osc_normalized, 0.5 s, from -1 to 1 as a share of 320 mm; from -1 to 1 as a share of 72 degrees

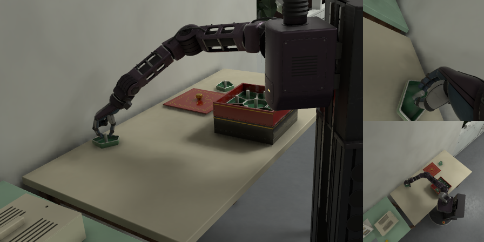R 653 -243 38, 5 0 -100, 100 8 5, 19, tips 12 23 105, 20 56 106, 6 55 106, -8 34 55, -18 33 50. Base. Camera 342 1156 673, 2 -92 -40, -100 1 -8

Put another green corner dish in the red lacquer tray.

[0.002, 0.000, -0.006, 0.000, 0.000, 0.000, 0.79, 0.000, 0.018, 0.000, 0.000, -0.021, 0.000, 0.000, -0.018, 0.000, 0.000, 0.000, 0.000, 0.000, 0.000, 0.000, 0.000, 0.000, 0.000]
